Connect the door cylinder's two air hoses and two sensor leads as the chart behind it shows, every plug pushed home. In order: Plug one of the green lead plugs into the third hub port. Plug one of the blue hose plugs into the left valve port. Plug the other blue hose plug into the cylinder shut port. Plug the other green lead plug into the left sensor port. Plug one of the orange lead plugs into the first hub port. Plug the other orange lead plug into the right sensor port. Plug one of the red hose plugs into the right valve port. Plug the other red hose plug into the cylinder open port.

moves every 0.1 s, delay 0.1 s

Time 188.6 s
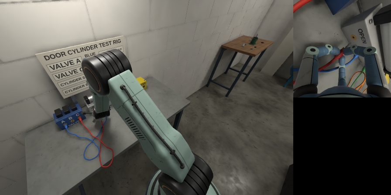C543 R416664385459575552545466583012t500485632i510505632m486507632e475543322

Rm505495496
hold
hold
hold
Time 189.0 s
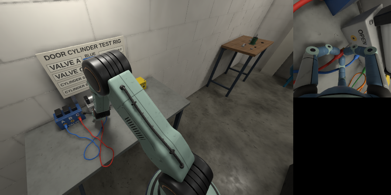C543 R416664385458574552545467583013t500485632i511506632m486508632e475543322

hold
R498500502499498499500
R496500504498496499500
R494501507498495499500
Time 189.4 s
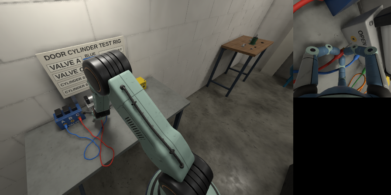C543 R415664386458575551543467584013t500485632i511506632m486508632e475543323

R494501508498495498500
R495501508
R495500506
R496500504
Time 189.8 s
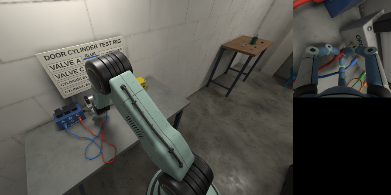C543 R413665389457577547538468587013t500485632i511506632m486508632e475545325

hold
R499500501
hold
hold
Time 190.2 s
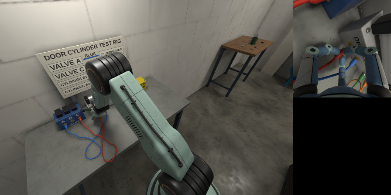C543 R412665390457577547538469587013t500485632i511506632m486508632e475545325

hold
R500499501501499501500t500506496i497498499m508493494
R499499501503499503500t500509494i492495495m511490490
R498499502506500505500
R498500503509500507500i494496497
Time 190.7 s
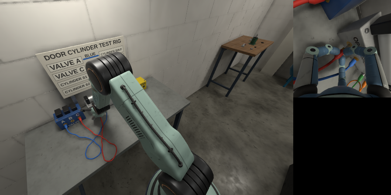C543 R411665390455575548538467587012t500485632i510505631m486507632e475546326

R497499504510500508500i498498500m512490490
R497499505509500507500t500511492i498498500m514489488
R497500505507500506500t500513491i497498499m516489486
R497500504505500504500t499514490i495497497m517488484
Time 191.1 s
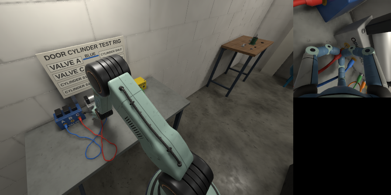C543 R411664392448563557541460582009t500485632i506503629m486506632e473548327

hold
Rt500515491i488494490m519491486
hold
hold
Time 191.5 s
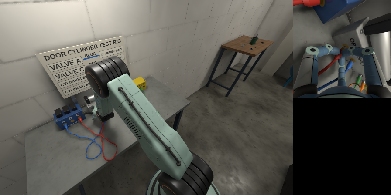C543 R410664392445559559543459580009t500485633i506503629m486507632e473549327

hold
Ri493496495m520489484
R500500500500500500500
hold
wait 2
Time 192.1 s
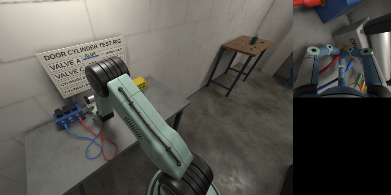C543 R410664392446559559542459581005t500486634i502501625m485507634e473549327

Rt500513490i494496496m519490485
Rt500506496i497498499m509495495
Rt500499500i501500500m499500500
Rt500497500i502501501m498501500
Rt500495500i504503501m496503500
Rt500495499i509505503m495503499
Ri510506505m499502499
Rt500499499i509505505m501500499
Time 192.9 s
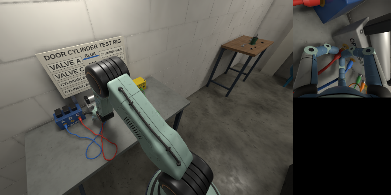C543 R410664392445559559542459580016t500481633i507504627m482510633e473549327

Rt500501500i506504505m503499500
R501501499502501502500t500501500i504502503
R503501497506502505500
R506502493509503508500
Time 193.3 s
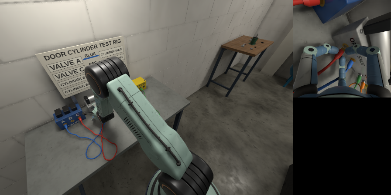C543 R410664392445557561544458579020t500481633i515509632m484509633e472550327

R508502490511504511500
R509503490511504510500m499500500
R507502492509503508500
R504501495506501505500
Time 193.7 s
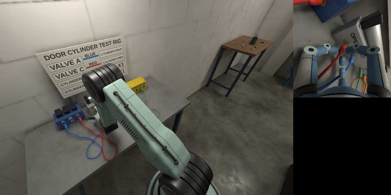C543 R414665388442539571554453570020t500481633i515509632m485509633e468555328

Rm498500500
hold
Rt500503500i498499500m501498500
Rt500505500i496498500m504497500
Rt500505500
